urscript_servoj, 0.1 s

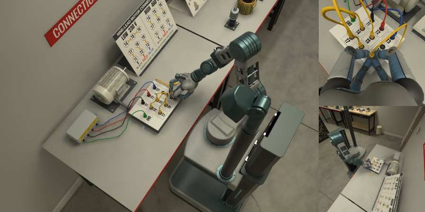R joints 103 -82 13 147 -37 -1 76, 371 -73 82, 47 47 -74, 13 -87 -47, 9, tips 0 -19 156, 17 0 155, 0 9 151, -9 0 151. Torso joints 581. Base. Camera -76 613 1539, 29 -36 -89, -83 -55 -5
servoj([1.7929, -1.4380, 0.2339, 2.5588, -0.6543, -0.0097, 1.3323])
rq_move(240)
set_thumb([0.000, -0.019, 0.156])
set_index([0.017, 0.000, 0.155])
set_middle([0.000, 0.009, 0.151])
set_ring([-0.009, 0.000, 0.151])
set_torso([0.581])
set_base([0.000, 0.000, 0.0000])

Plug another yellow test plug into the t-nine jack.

servoj([1.8064, -1.4447, 0.2487, 2.5498, -0.6631, -0.0111, 1.3283])
rq_move(255)
set_thumb([0.000, -0.005, 0.149])
set_index([-0.004, 0.001, 0.142])
set_middle([0.000, -0.002, 0.144])
set_ring([0.002, 0.000, 0.144])
set_base([0.000, 0.000, -0.0001])
